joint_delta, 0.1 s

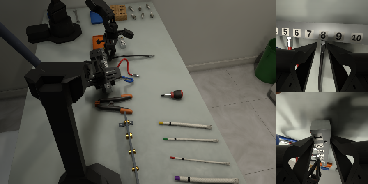R joints 73 16 115 -13 25 -1, 212 -41 22, 22 38 -90, -98 13 -18, 30. L joints 54 15 111 16 50 36, 263 125 29, -11 -20 -97, 12 97 -21, 23. Camera 151 -651 672, 20 62 -76, 95 -32 0

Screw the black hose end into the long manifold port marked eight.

R500500500500500500496 L554567389355653676500
